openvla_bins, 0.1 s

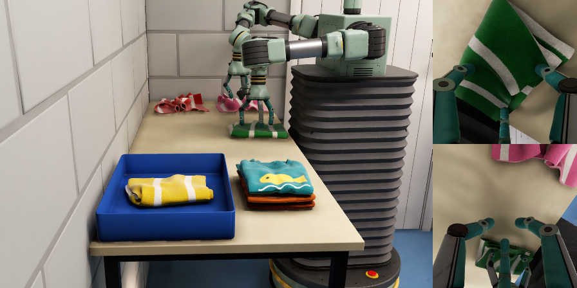R 95 -209 1901, -1 95 31, 99 6 -16, 43, tips 0 -29 146, 25 14 147, -26 15 147. L 164 -85 1751, 1 99 15, -90 -6 42, 116, tips 0 66 146, 57 -33 147, -57 -33 147. Base. Camera 506, 1 -95 -31

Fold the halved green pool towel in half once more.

128 128 128 128 128 128 76 128 128 128 128 128 128 128 128 128 128 128 128 128 128 128 208 128 128 128 128 128 128 128 128 128 128 128 128
